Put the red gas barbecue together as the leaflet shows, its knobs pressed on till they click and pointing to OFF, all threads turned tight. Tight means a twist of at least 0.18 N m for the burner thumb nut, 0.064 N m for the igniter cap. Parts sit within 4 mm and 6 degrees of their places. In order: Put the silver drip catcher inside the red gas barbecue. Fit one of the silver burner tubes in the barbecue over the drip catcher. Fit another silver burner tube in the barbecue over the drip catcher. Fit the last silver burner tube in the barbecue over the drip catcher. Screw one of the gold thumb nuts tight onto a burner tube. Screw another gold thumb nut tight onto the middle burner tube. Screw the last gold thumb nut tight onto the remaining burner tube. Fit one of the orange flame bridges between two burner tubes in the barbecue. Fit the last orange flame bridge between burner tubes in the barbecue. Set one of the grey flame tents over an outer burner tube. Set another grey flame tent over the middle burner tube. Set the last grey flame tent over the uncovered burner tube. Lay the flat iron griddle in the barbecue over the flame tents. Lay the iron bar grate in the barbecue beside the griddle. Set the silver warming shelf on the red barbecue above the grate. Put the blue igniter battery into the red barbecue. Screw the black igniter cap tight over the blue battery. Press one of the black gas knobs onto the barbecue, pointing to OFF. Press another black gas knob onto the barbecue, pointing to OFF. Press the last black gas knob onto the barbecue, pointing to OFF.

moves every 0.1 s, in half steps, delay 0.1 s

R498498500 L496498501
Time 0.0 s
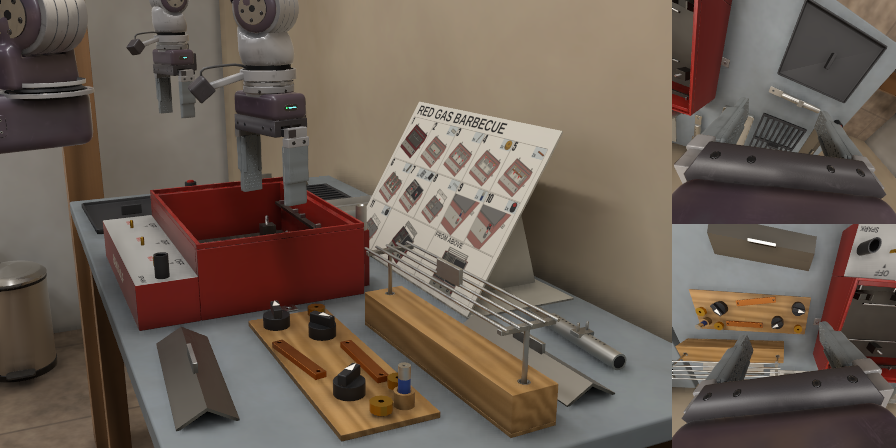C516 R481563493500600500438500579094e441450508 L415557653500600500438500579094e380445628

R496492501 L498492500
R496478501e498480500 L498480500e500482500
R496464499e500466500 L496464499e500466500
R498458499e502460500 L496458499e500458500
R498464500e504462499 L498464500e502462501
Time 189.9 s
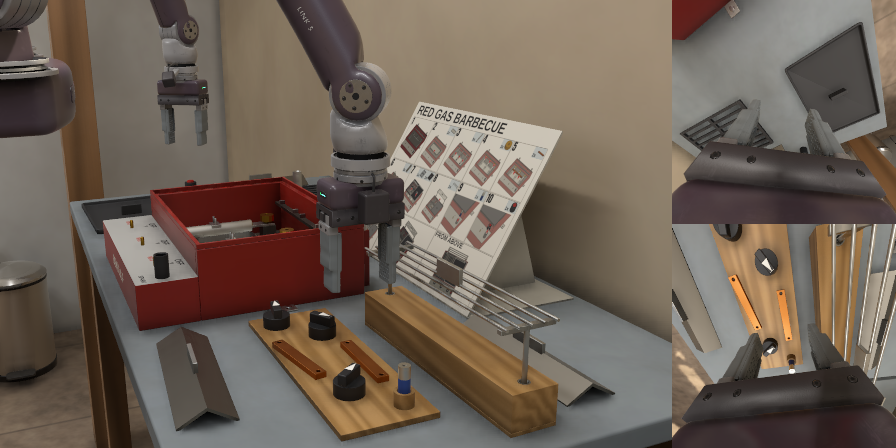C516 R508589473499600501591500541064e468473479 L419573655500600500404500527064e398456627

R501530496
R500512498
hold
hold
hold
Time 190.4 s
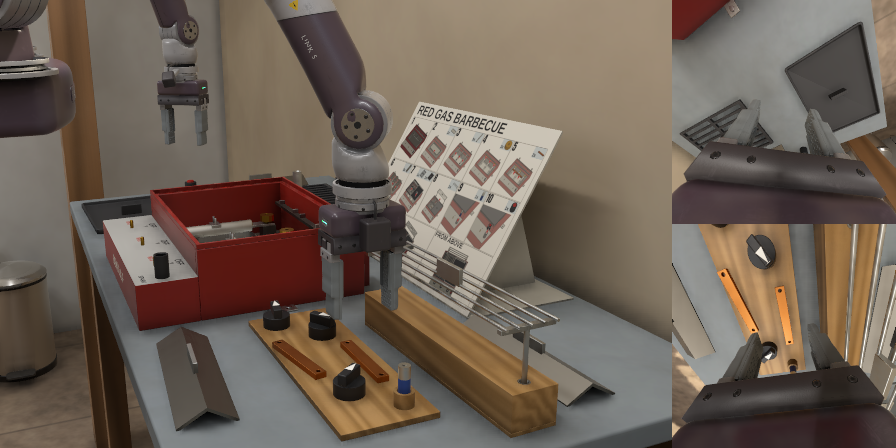C516 R509595472500600500592500540064e470480478 L418573656500600500404500527064e398456627

hold
R498498500
R497498503
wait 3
R500510500500500500468
R500524502
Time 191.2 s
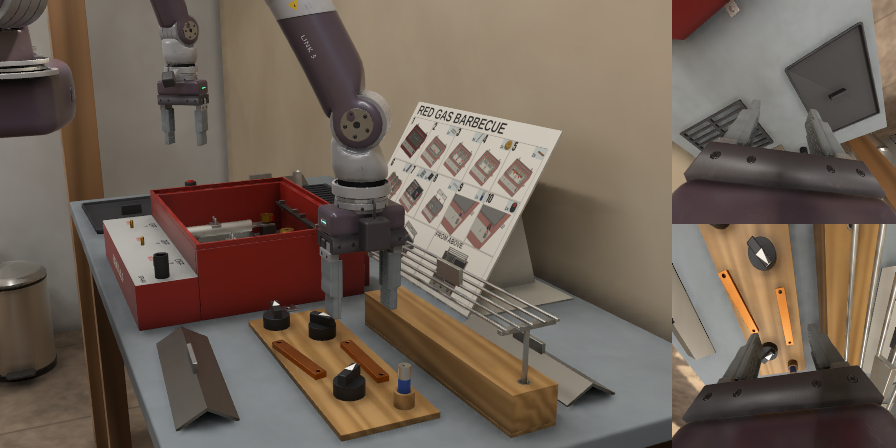C516 R508595473500600500592500540064e469480478 L418573656500600500404500527064e398456627

R499538502
R500544502
R500544502
R498538500
R498532500
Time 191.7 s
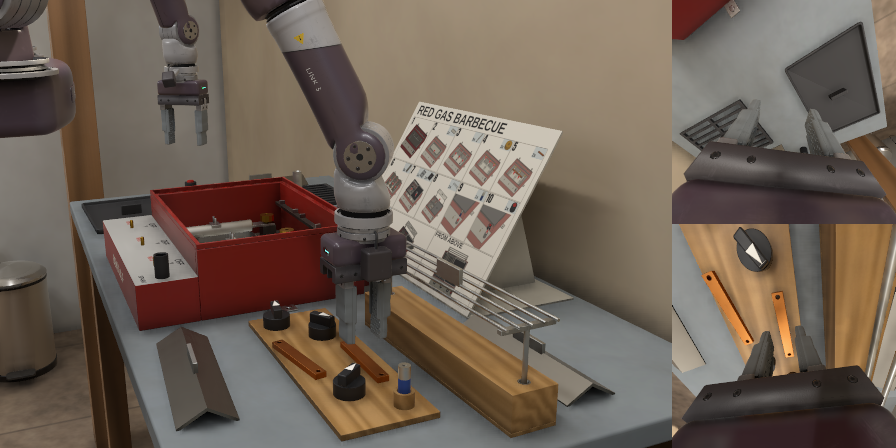C516 R509605473499600500592501540032e471490478 L419573656500600500404500527064e398456627

R498528500
R498518499
R498508499
hold
hold
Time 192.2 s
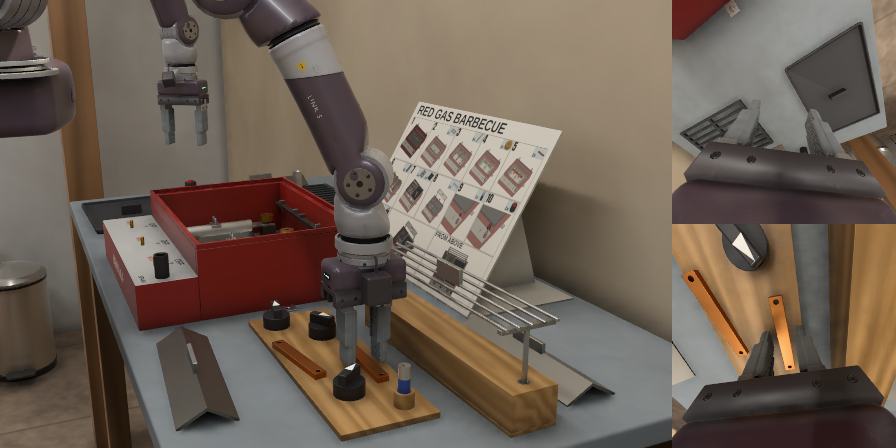C516 R509612473500600500592500540032e472496478 L419573656500600500404500527064e398456627

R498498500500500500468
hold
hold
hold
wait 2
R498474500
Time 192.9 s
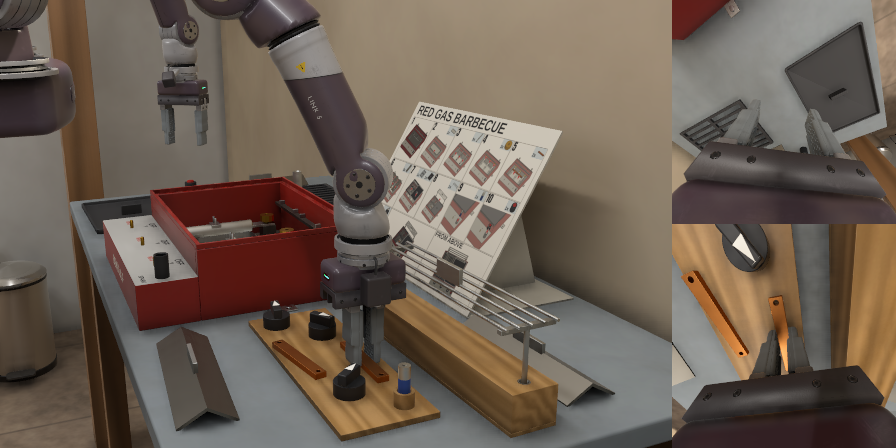C516 R509612473499600500592500540015e472496478 L419573656500600500404500527064e398456627

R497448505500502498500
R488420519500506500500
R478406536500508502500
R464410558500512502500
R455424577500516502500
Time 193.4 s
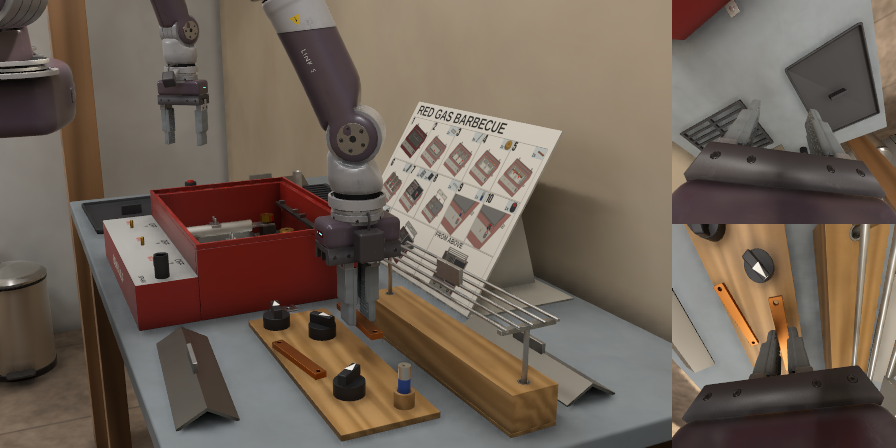C516 R507597477500600500593500537015e470480481 L419573655500600500404500527064e398456627

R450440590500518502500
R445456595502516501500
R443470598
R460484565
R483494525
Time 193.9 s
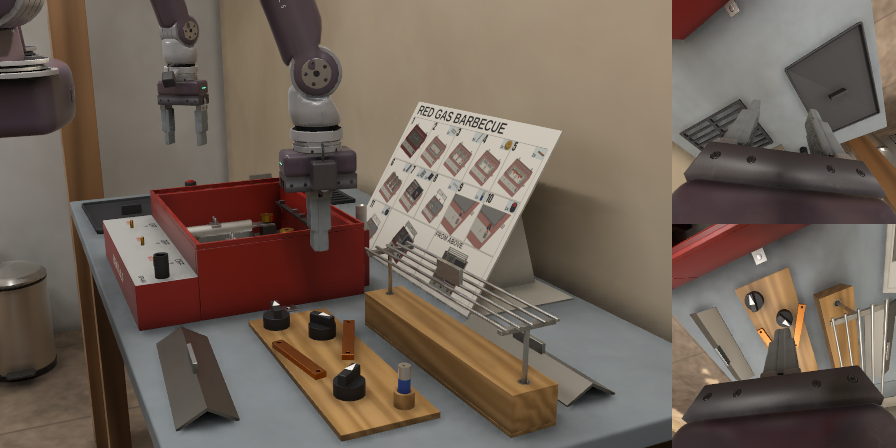C516 R493582501501600500597500524000e462463497 L418573656500600500404500527064e398456627

hold
hold
R510504475500508500540
R525512451500516500540
R540522427506524501540
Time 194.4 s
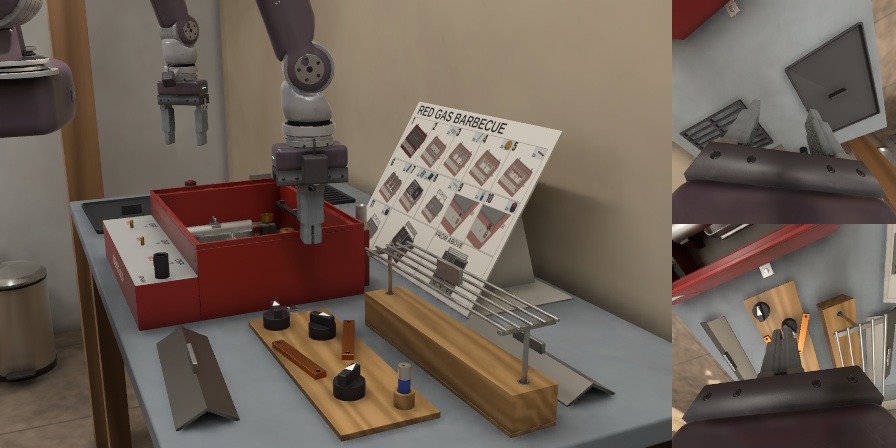C516 R492582502500600500598500522018e461462498 L419573656500600500404500527064e398456627

R551532412510528500524
R548546417508526500500
R536558434506520501500
R519554460
R507540486500504498500
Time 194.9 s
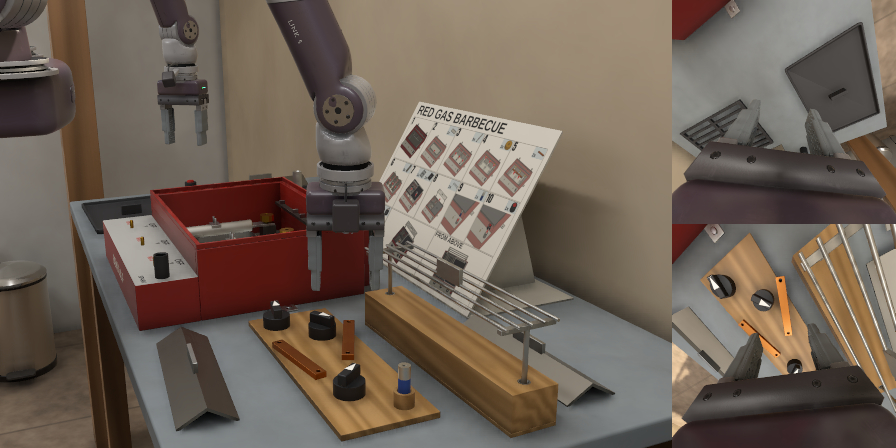C516 R504593483499600507600501500064e468476482 L419573655500600500404500527064e398456627

R500520498
hold
hold
hold
hold
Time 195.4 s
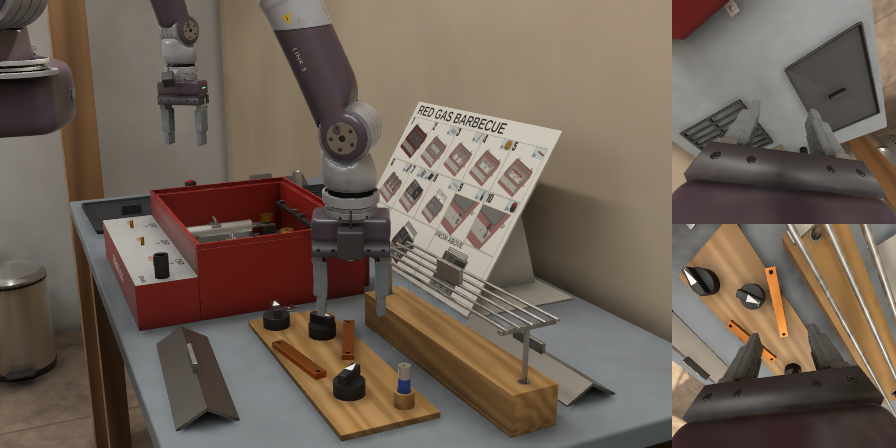C516 R505599481500600507600500498064e470482480 L418573656500600500404500527064e398456627

hold
hold
R495514505500500500463
R493530512
R493542514
R493546514
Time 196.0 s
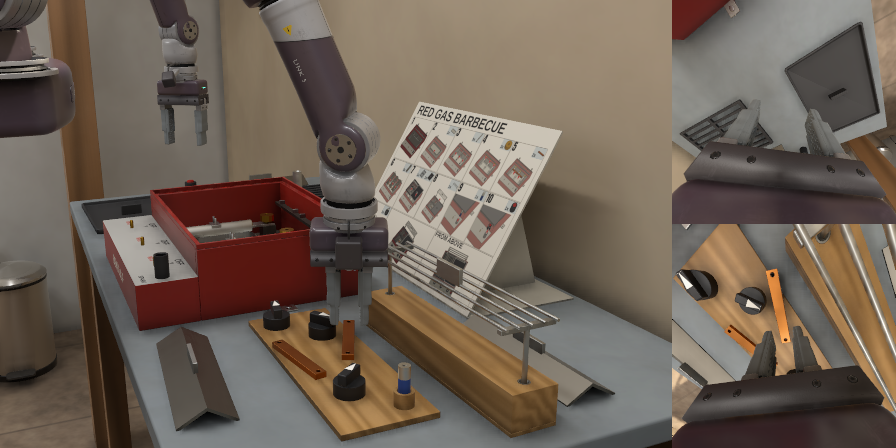C516 R505603482500600507600501498027e470485481 L418573656500600500404500527064e398456627

R494544510
R497534505
R498520500
R498510500
hold
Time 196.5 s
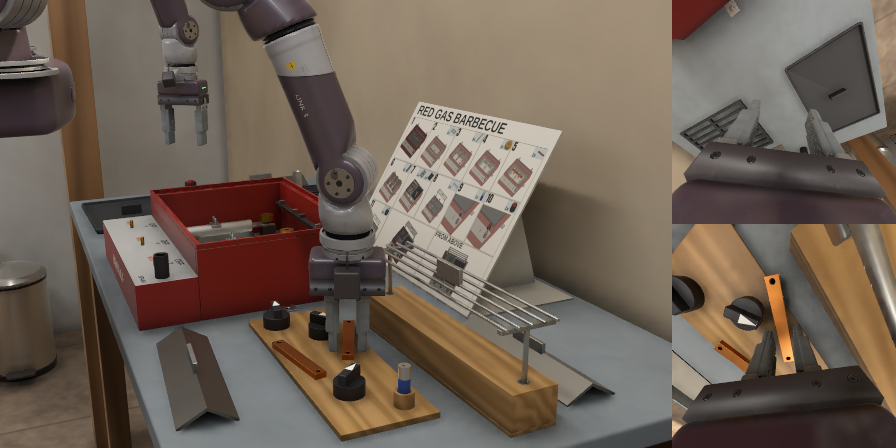C516 R504612484500600507600501498027e471494483 L418573656500600500404500527064e398456627

hold
hold
R498504499500500500473
hold
hold
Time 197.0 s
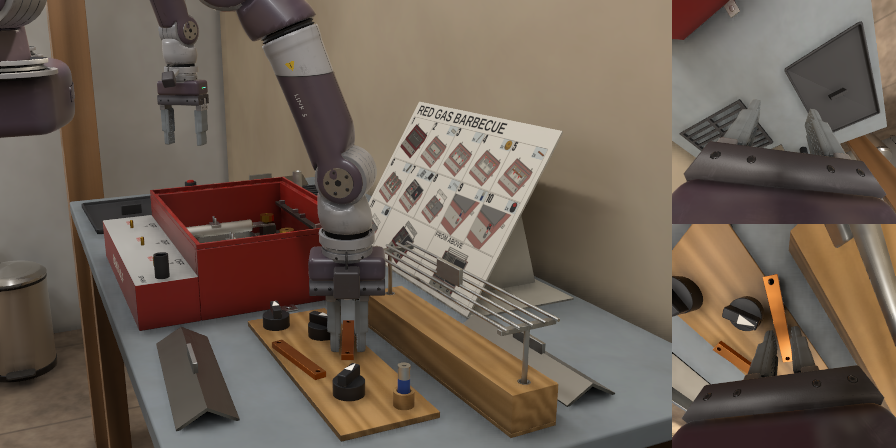C516 R504612484501600507600500498015e471494483 L418573656500600500404500527064e398456627

hold
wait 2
R496480499
R496454501
R495424505
R489404515
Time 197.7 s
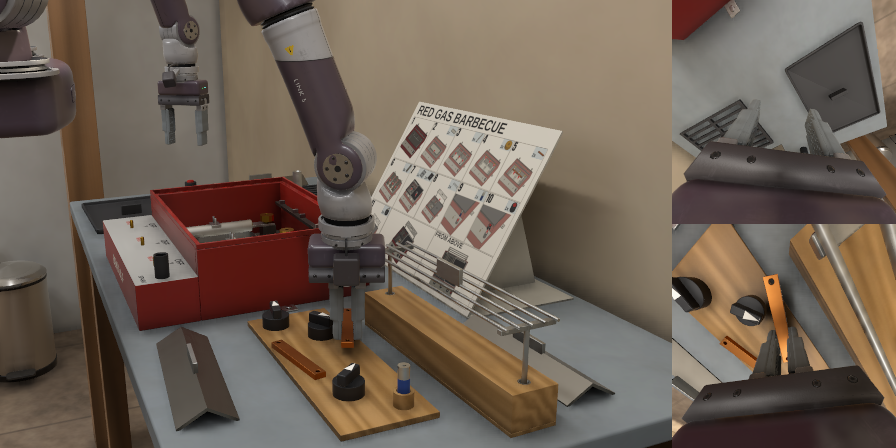C516 R504606484500600507600500498015e471489483 L419573656500600500404500527064e398456627

R476400537
R463406560500502502500
R455424579499502502500
R445444589494498501500
R441460596492492502500
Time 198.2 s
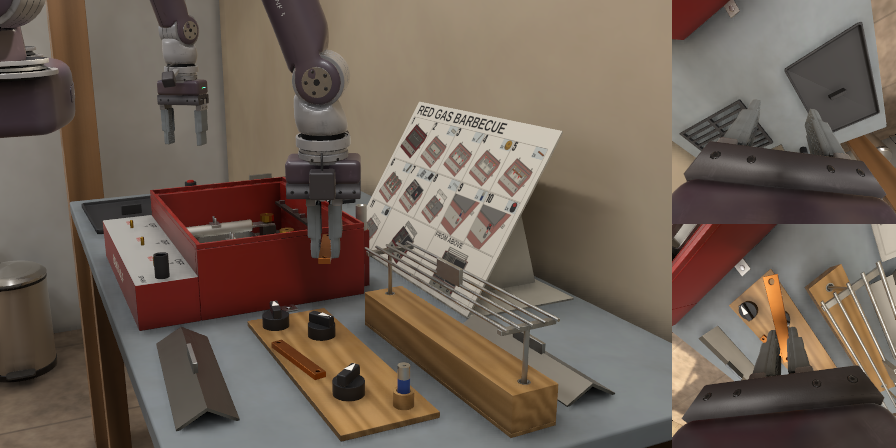C516 R495583499501600505600500497015e464466492 L418573656500600500404500527064e398456627

R439472599492488502500
R438484601494482501500
R436492604498478500500
R437496606502476501500
R437500606502476501500
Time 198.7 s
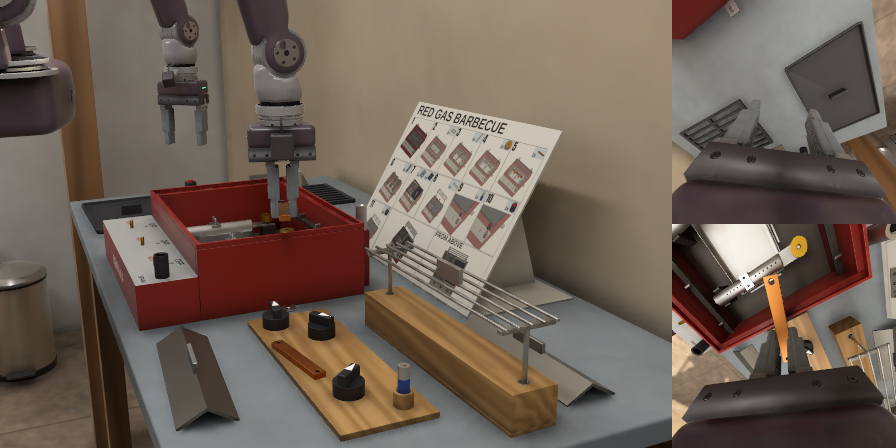C516 R479578526500600499599500513015e454457513 L418573656500600500404500527064e398456627

R439500605502476501500
R436502604502476501500
R437504606506478501500
R437506606509480502500
R438514603509484504500
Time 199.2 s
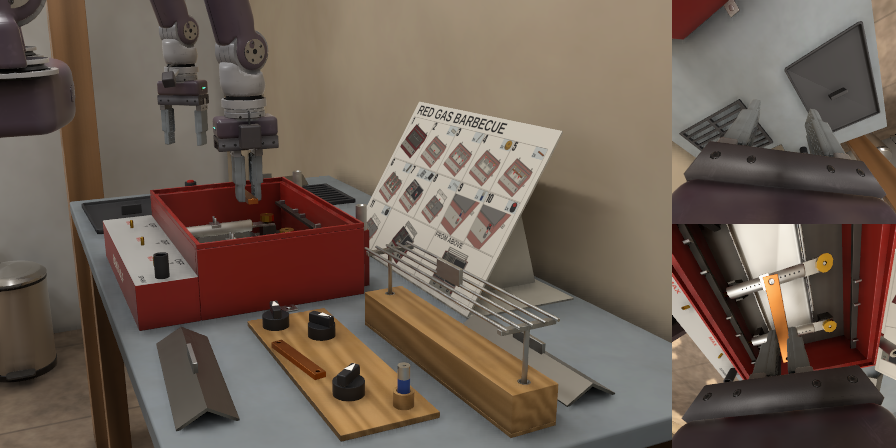C516 R462579555500600501594500533015e443458532 L418573656500600500404500527064e398456627

R441526598509490504500
R453542577509494502500
R469552551
R483546525
R494534508
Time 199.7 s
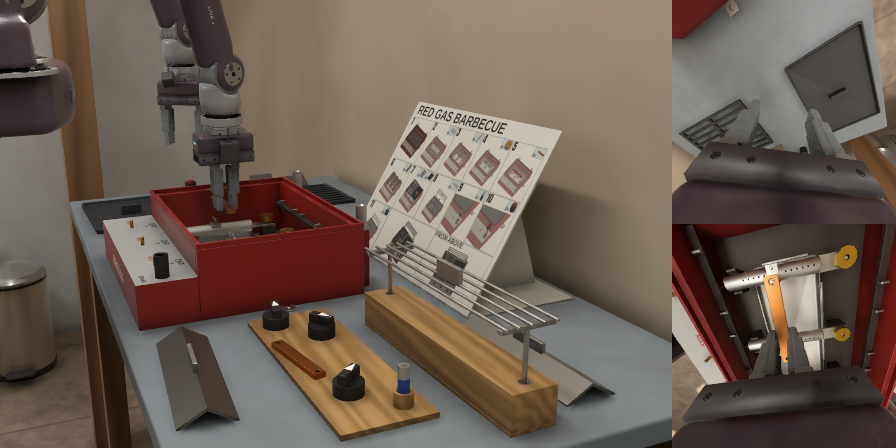C516 R450589575498600505592500540015e436468546 L418573656500600500404500527064e398456627

R498518500
hold
hold
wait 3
R499498496
hold
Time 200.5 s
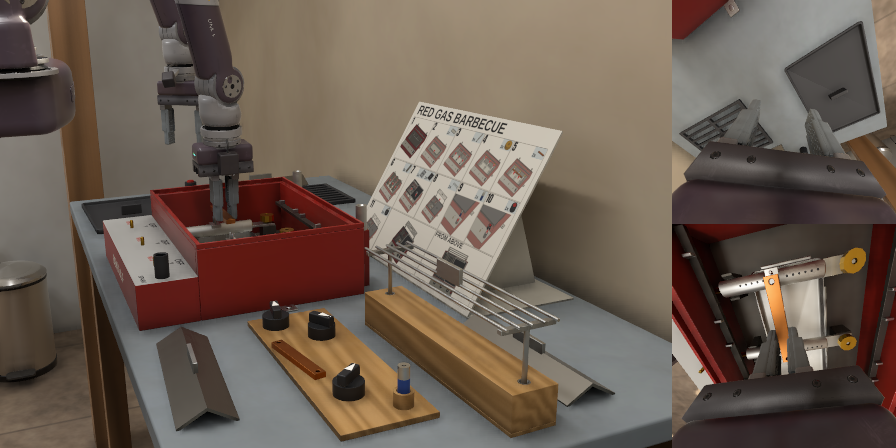C516 R450593576498600506592499540015e436472548 L418573656500600500404500527064e398456627

R499498496
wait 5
R500500498
R499504496
R497508497
R498508499
R500508498
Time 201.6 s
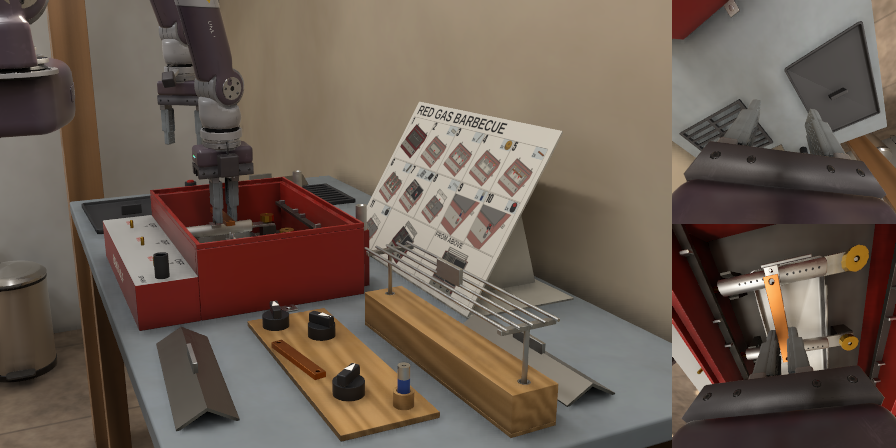C516 R450594576498600506592499540015e436473548 L418573656500600500404500527064e398456627

R500508498
R500508498
R499508496
R499508496
R500498498
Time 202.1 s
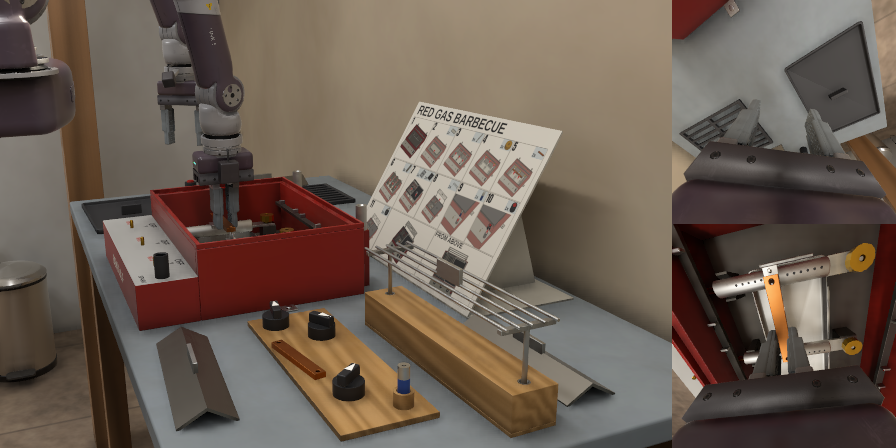C516 R450596576498600506592499540015e436475549 L418573656500600500404500527064e398456627

hold
R500498498
hold
R497498497
hold
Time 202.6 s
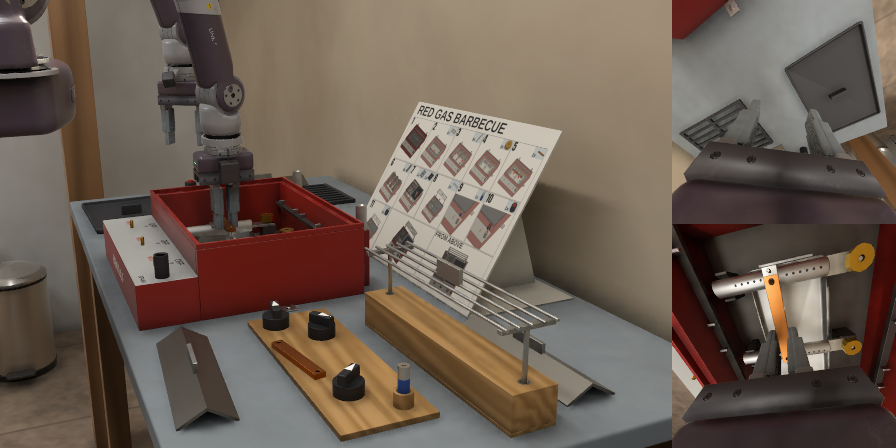C516 R450596576498600506592499540015e436475549 L418573656500600500404500527064e398456627

hold
hold
R499500496
R499500496500502502500
hold
R498500499
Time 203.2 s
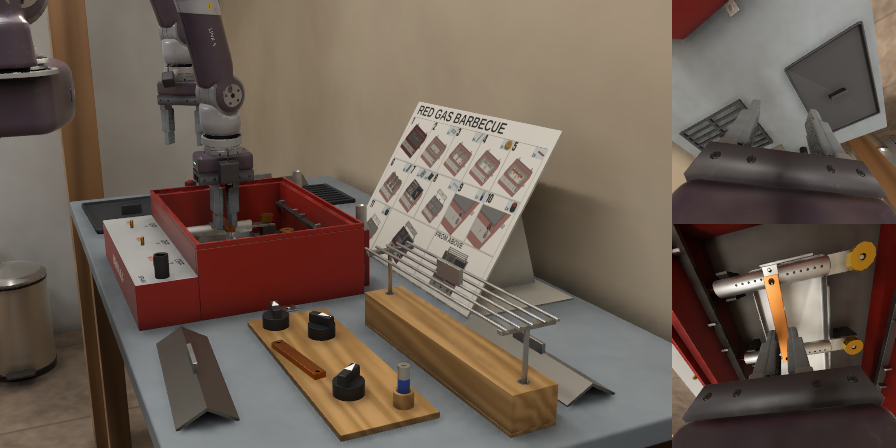C516 R450596576497600506592500539015e436475549 L418573656500600500404500527064e398456627

R498500499502500500500
hold
R495500497
hold
R499502496
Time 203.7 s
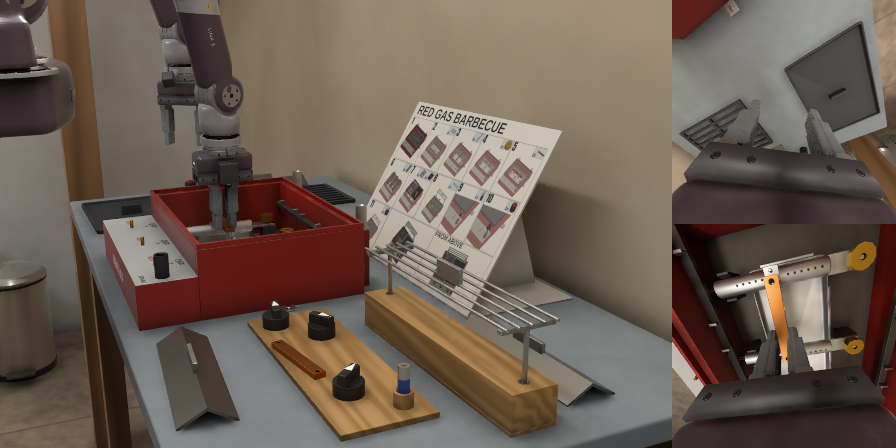C516 R449596576498600507592499539015e436475548 L418573656500600500404500527064e398456627

hold
hold
R501502496
R501502498
hold
hold
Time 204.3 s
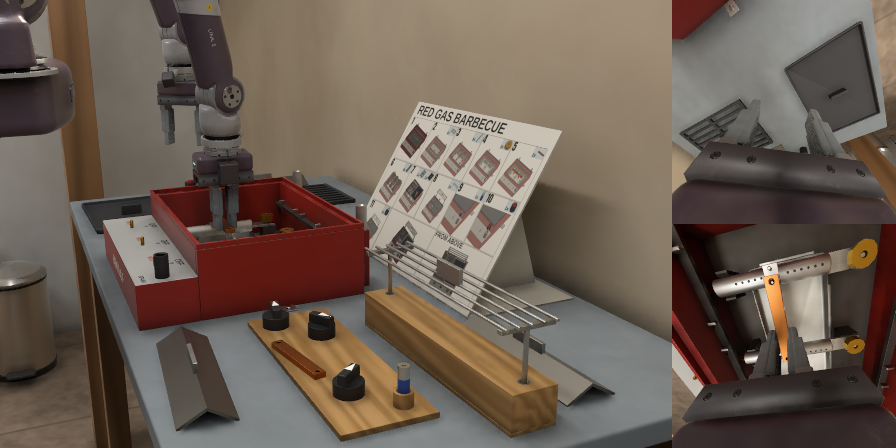C516 R450597575497600507592500539015e437475548 L418573656500600500404500527064e398456627

R498498500
hold
R496502499
R496506499
R498508500
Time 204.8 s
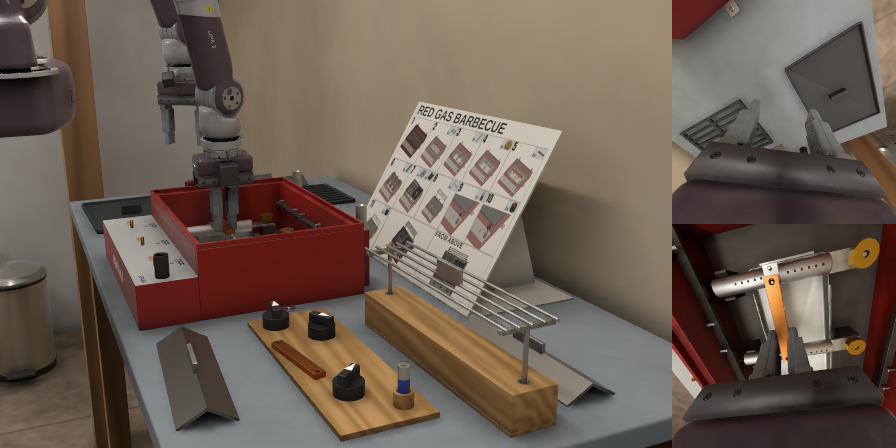C516 R450598575498600507592499539015e436476549 L418573656500600500404500527064e398456627

R498510500
hold
hold
hold
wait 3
R501476494502496500540
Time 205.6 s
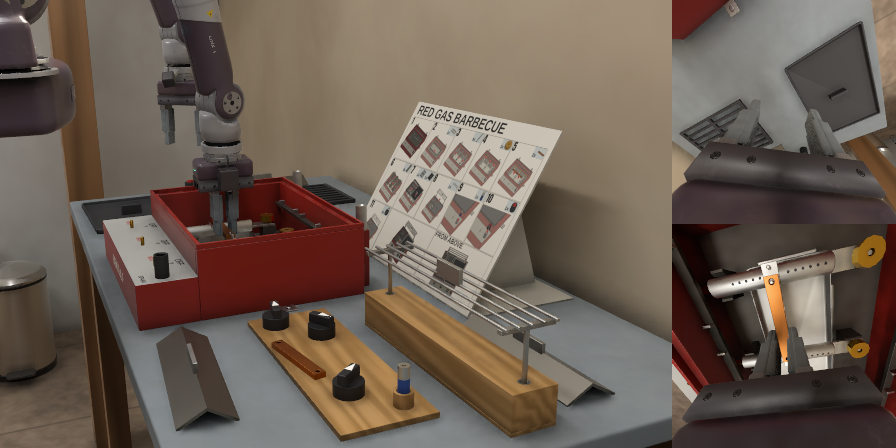C516 R450599575498600506592500539015e437478549 L418573656500600500404500527064e398456627

R506452482502492500540
R519440450502482500538
R530440417500472498500
R537454395495476497500
R541470385491484498500
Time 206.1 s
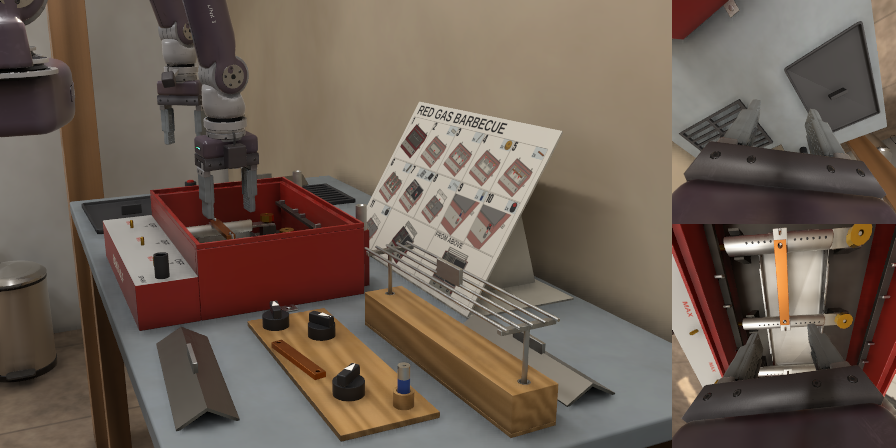C516 R455586563498600507585498553064e439466540 L418573656500600500404500527064e398456627

R542480383489494498500
R542484381491500498500
R542486381493504498500
R542486381496506499500
R542484383498506500500
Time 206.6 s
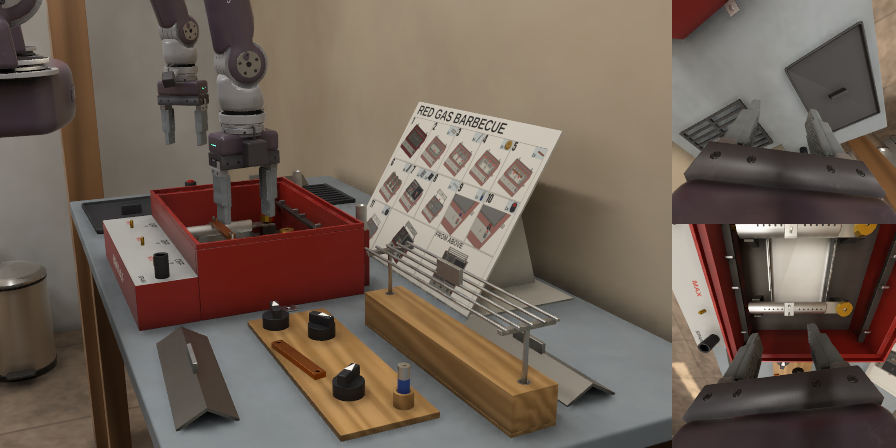C516 R466582532500600501583500555064e448458522 L418573656500600500404500527064e398456627

R542486383498508500500
R542490381498508499500
R542494381498508499500
R542502383
R540512384498504500500
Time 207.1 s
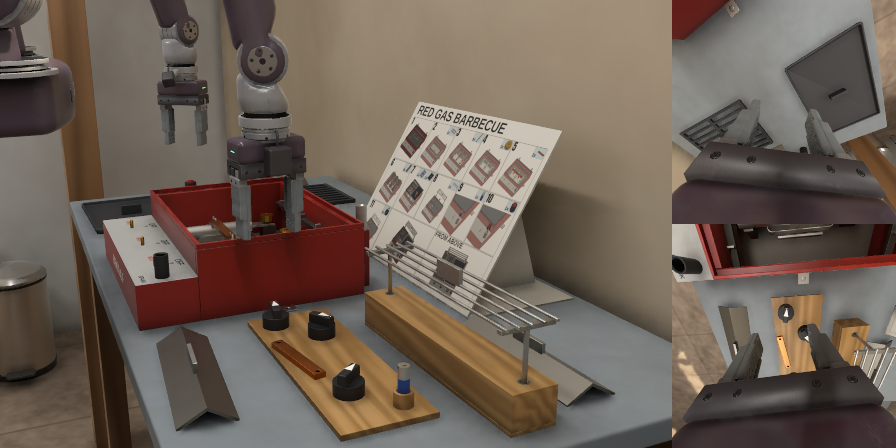C516 R478579501499600501587500550064e455456499 L418573656500600500404500527064e398456627

R539528388498500499500
R535546397498496499500
R527564422498494499500
R517574449498492499500
R508564473
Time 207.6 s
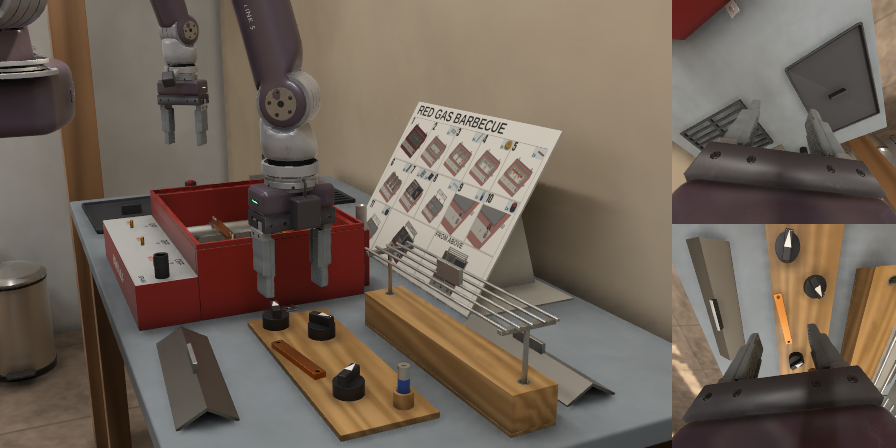C516 R488591476499600501585500552064e462467480 L419573655500600500404500527064e398456627

R502544491
R500522498
hold
R498498499
hold
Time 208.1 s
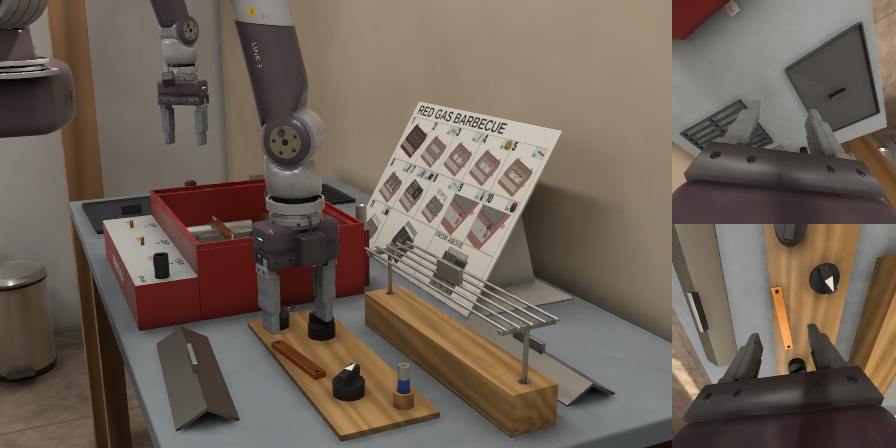C516 R489599473500600500585500553064e465477477 L418573656500600500404500527064e398456627

hold
hold
R498498500
R499498502
hold
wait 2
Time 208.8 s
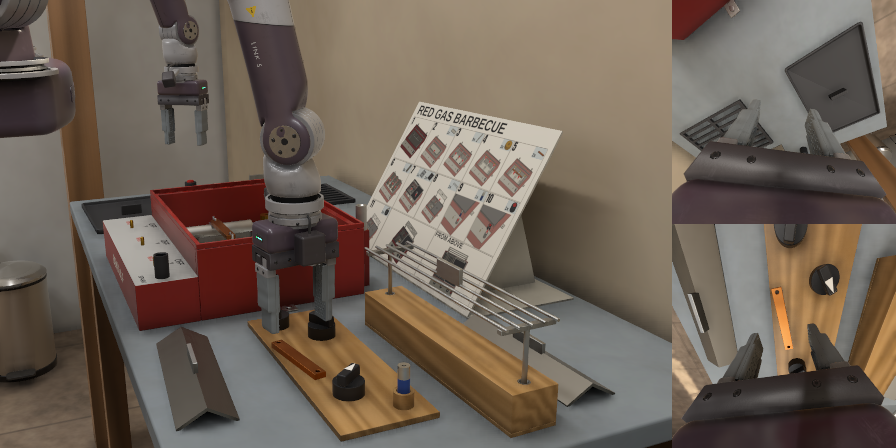C516 R488599474500600500585500553064e465477477 L418573656500600500404500527064e398456627

R498512500500498500468
R496526501
R495536503
R497542503
R497538503
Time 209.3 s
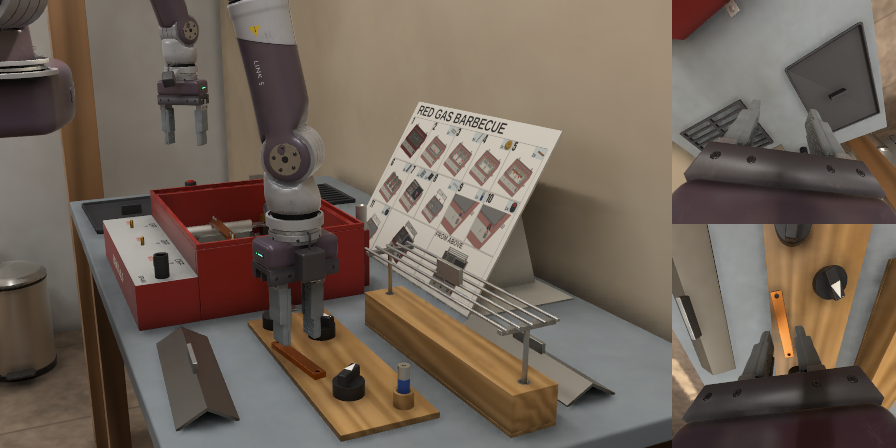C516 R488606474499600500584500554032e466481477 L419573656500600500404500527064e398456627

R498528500
R498518499
R498508499
R500502500
hold
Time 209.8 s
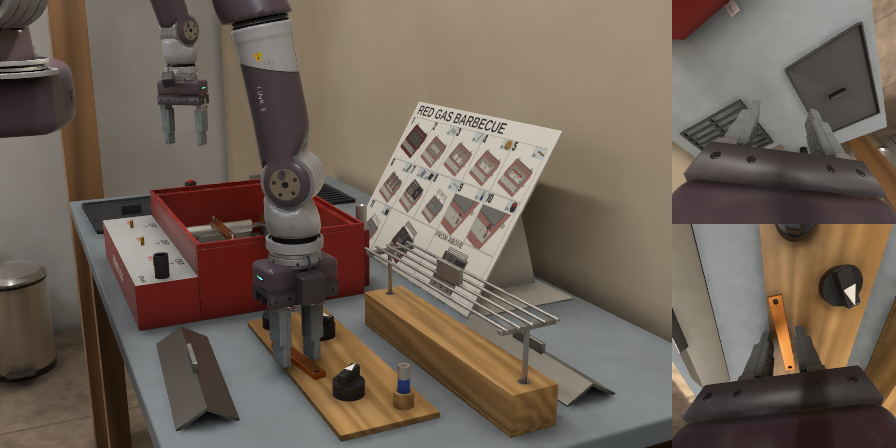C516 R488612474500600500584500554032e467488477 L418573656500600500404500527064e398456627

R498498500
R498498500500500500468
hold
R498498499
hold
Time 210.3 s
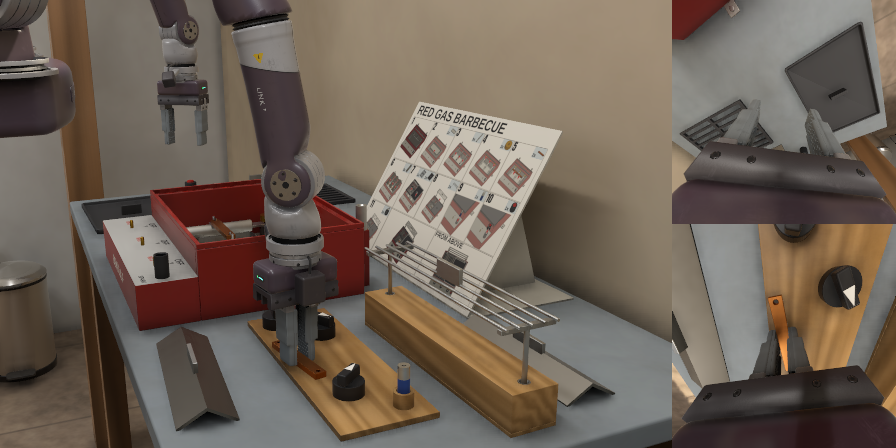C516 R488612474500600500584500554015e467488477 L418573656500600500404500527064e398456627

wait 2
R498474500
R497448505500502500500
R491422523500506500500
R484406543500510500500
R475410566500512502500
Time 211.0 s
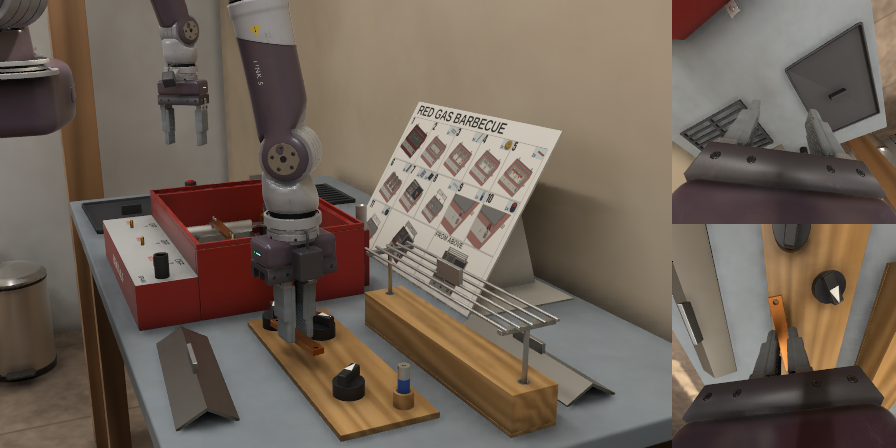C516 R487602477500600500585500552015e466478479 L419573655500600500404500527064e398456627

R467424584500510502500
R464442597500506502500
R463454603502506501500
R460466608
R459474611
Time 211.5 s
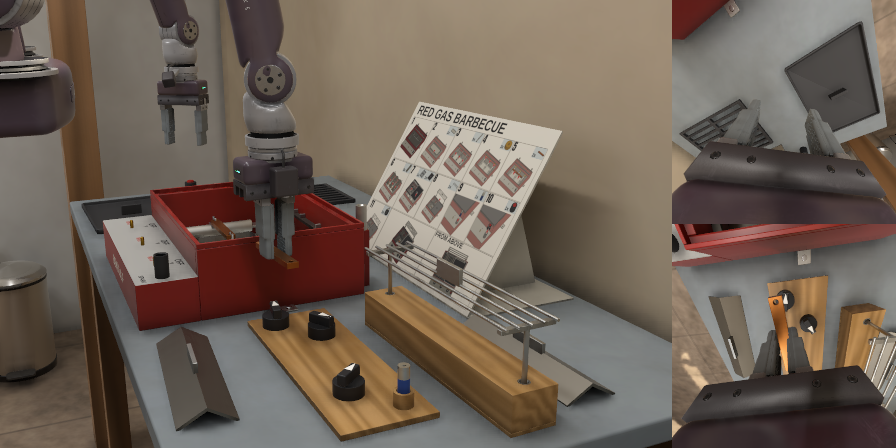C516 R479583499500600500589500545015e458460497 L418573656500600500404500527064e398456627

R459480611502502501500
R459484613
R459490613502502500500
R459498613502504500500
R458514609502504501500
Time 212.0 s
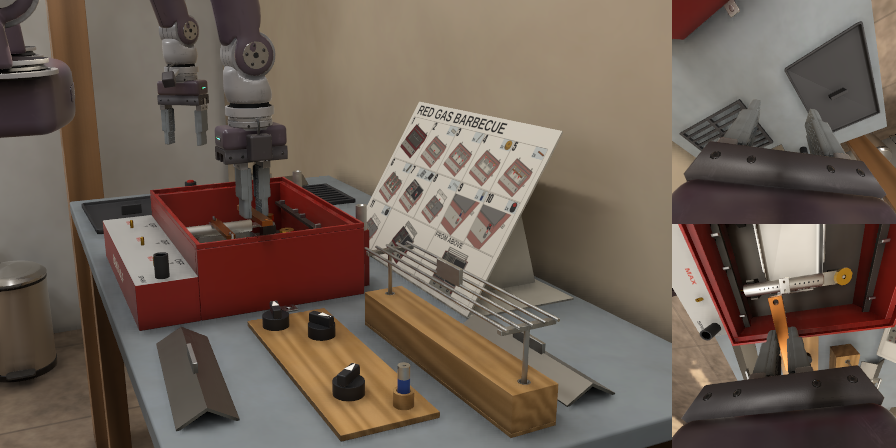C516 R468578530500600500590500544015e448455518 L418573656500600500404500527064e398456627

R462532600502504501500
R472550572502504501500
R482558545502504500500
R491552521
R495536505
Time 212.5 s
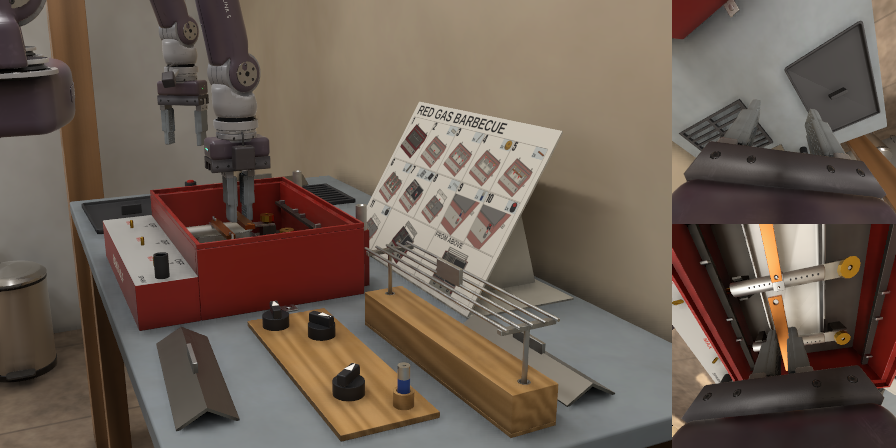C516 R460588552499600499591501540015e444465536 L418573656500600500404500527064e398456627

R498518499
hold
hold
hold
hold
hold
